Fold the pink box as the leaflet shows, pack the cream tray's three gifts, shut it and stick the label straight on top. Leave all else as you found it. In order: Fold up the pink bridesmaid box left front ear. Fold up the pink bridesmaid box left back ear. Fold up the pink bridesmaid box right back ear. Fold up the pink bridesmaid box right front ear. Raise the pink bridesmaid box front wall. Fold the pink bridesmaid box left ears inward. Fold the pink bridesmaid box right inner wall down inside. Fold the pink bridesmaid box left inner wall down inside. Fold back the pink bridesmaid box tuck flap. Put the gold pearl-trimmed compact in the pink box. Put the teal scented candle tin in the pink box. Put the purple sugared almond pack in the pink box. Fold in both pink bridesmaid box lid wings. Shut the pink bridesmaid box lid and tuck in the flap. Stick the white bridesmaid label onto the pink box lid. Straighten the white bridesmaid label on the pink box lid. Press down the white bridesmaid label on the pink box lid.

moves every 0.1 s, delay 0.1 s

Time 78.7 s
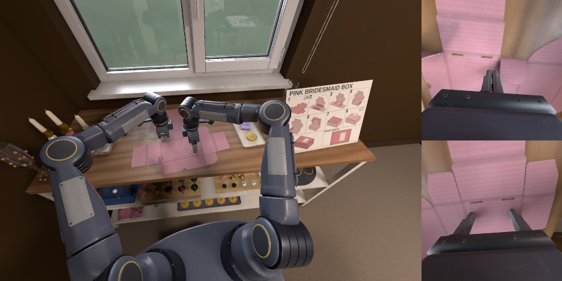C550 R479651375500600500522500402080e551579346 L447647377500600501477499597009e404583311 E486550

R507483507500502501460 L504504484499500500540
R516488513501504500460 L503504484500500500540
R520497518500506500460 L502508490500500500528
R520498519500507500460 L501511496
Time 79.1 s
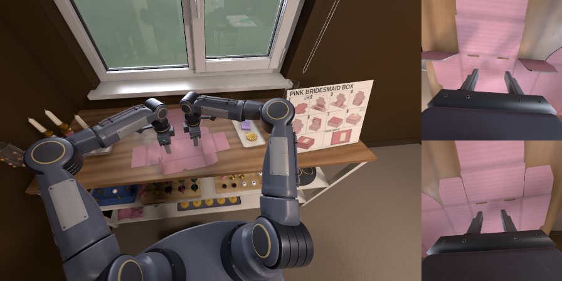C550 R482647378500600500520500402040e553577344 L449649368500600500477500597067e401580307 E486550

R519498518500507500500 L501513500
R520498519500506500500e508505501 L500513500
R523502525500506500500e508509502 L500513500
R527505532500507500500e506512503
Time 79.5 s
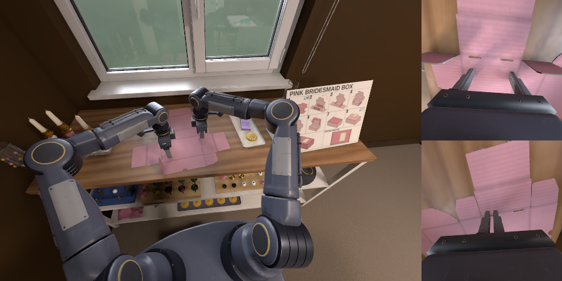C550 R491646386500600500510500401000e556578344 L449651368500600500477500597080e400581308 E486550

R528506534500507500500e503512504
R526506532501507500500e501512505
R517505521
R506505508
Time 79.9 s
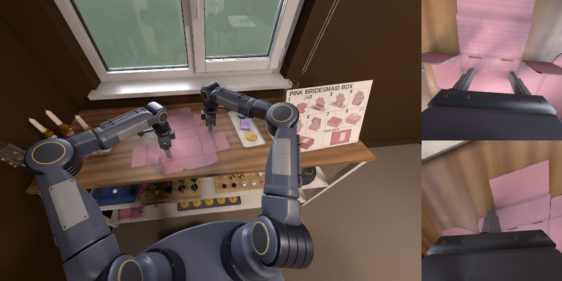C550 R500648398499600499502499400000e558582346 L449651368500600500477500597080e400581308 E486550

R498507500
R496509498
R494507498
R493502498
